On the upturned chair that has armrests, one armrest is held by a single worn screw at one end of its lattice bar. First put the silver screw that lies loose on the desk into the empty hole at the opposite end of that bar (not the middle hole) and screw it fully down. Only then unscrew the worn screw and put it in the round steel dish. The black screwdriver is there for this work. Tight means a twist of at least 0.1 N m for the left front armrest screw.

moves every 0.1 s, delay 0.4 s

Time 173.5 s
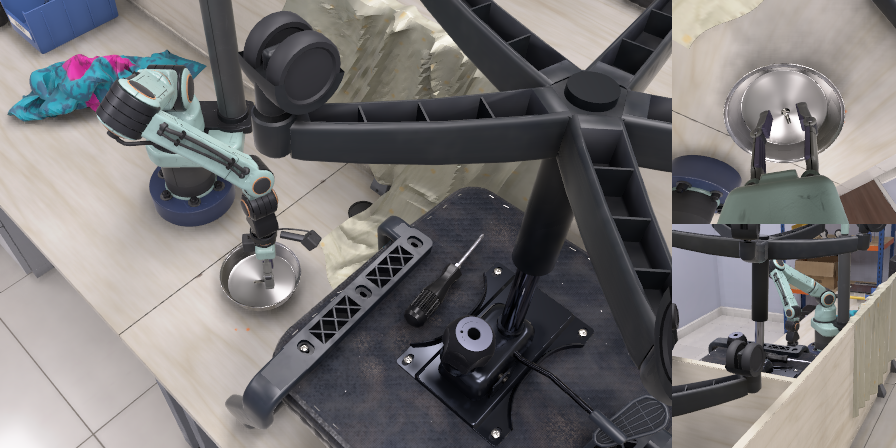C552 R469755423500600500509500400032e429652422

R500472500
R500484500
hold
hold
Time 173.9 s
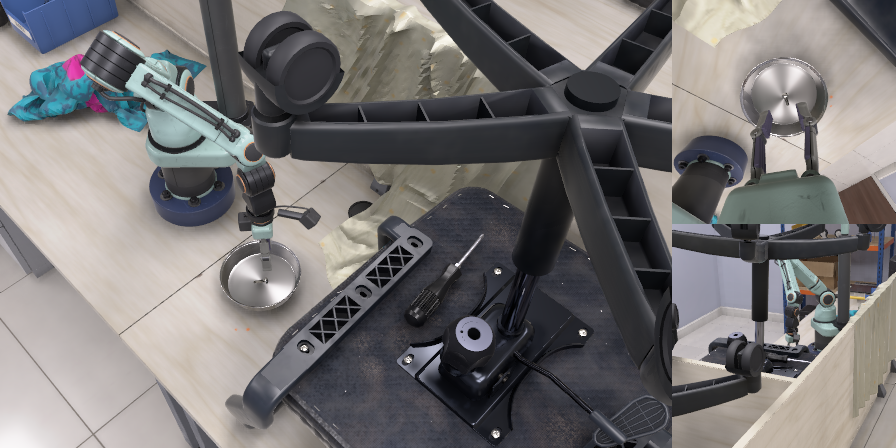C552 R469740422500600500509500400032e425641434

hold
hold
hold
hold
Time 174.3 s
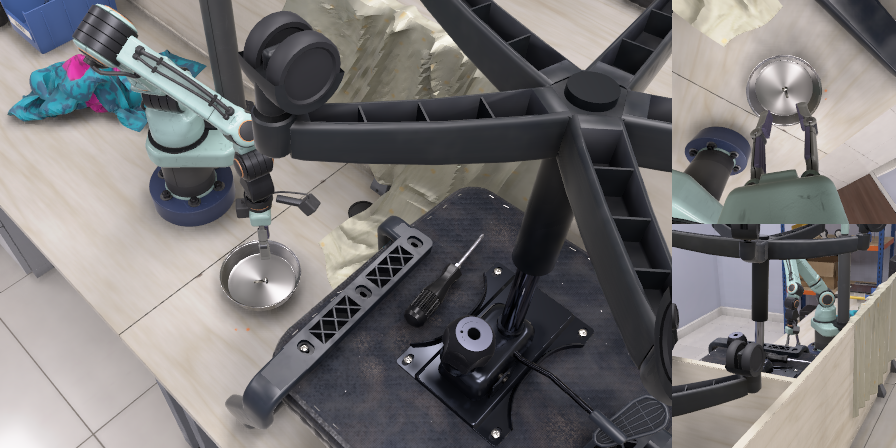C552 R469735422500600500509500400032e424639436

hold
hold
hold
hold
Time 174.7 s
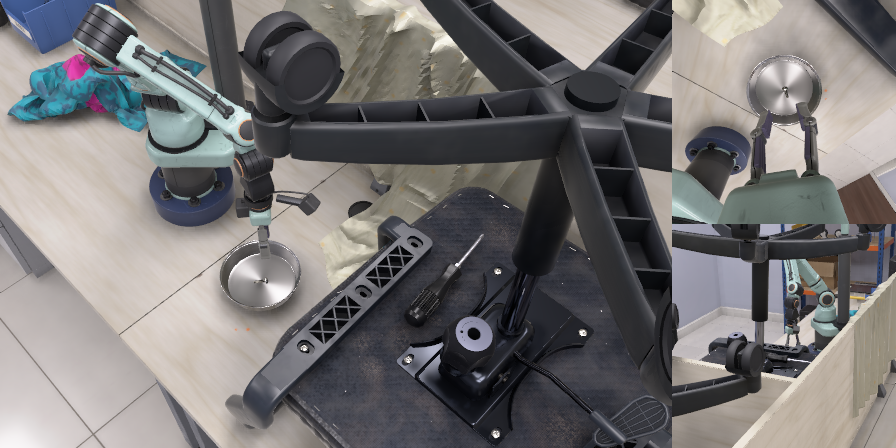C552 R469734422500600500509500400032e424639436

hold
hold
hold
hold
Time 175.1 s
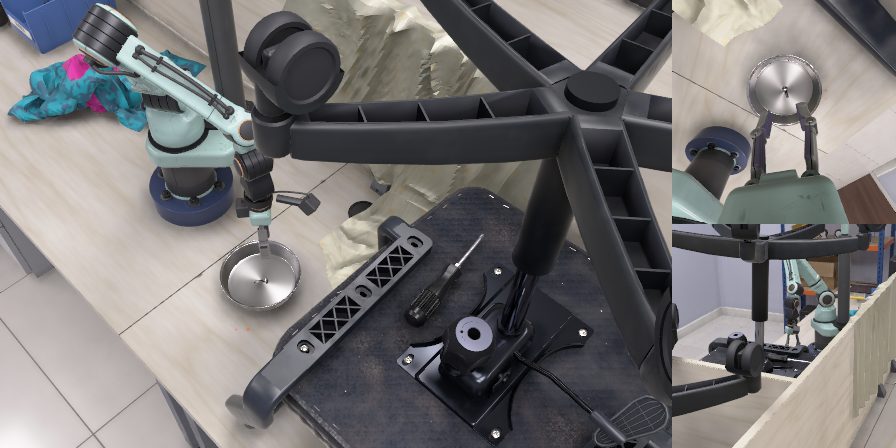C552 R469735422500600500509500400032e424639436

done
